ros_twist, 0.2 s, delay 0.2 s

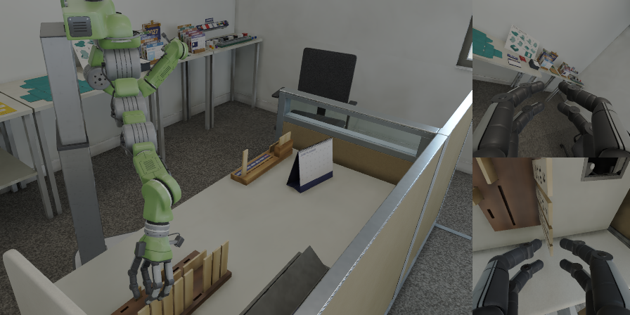R 7 -864 180, -26 -36 -89, 48 -85 21, 26, tips 19 -21 147, 18 21 146, -18 21 147, -18 -21 147. L 422 481 451, 11 98 -15, 82 0 58, 20, tips 19 18 147, 18 -18 147, -18 -18 147, -18 18 147. Base. Camera -80 -1552 939, 36 80 -48, 92 -39 4

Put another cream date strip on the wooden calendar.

right_twist: {linear: {x: 0.001, y: 0.005, z: -0.037}, angular: {x: 0.00, y: 0.00, z: 0.00}}
right_gripper: {position: 0.016}
right_thumb: {thumb_x: 0.000, thumb_y: 0.013, thumb_z: 0.000}
right_index: {index_x: 0.000, index_y: -0.013, index_z: 0.000}
right_middle: {middle_x: 0.000, middle_y: -0.013, middle_z: 0.000}
right_ring: {ring_x: 0.000, ring_y: 0.013, ring_z: 0.000}
left_twist: {linear: {x: 0.000, y: 0.000, z: 0.000}, angular: {x: 0.00, y: 0.00, z: 0.00}}
left_gripper: {position: 0.020}
left_thumb: {thumb_x: 0.000, thumb_y: 0.000, thumb_z: 0.000}
left_index: {index_x: 0.000, index_y: 0.000, index_z: 0.000}
left_middle: {middle_x: 0.000, middle_y: 0.000, middle_z: 0.000}
left_ring: {ring_x: 0.000, ring_y: 0.000, ring_z: 0.000}
cmd_vel: {linear: {x: 0.000, y: 0.000}, angular: {z: 0.00}}
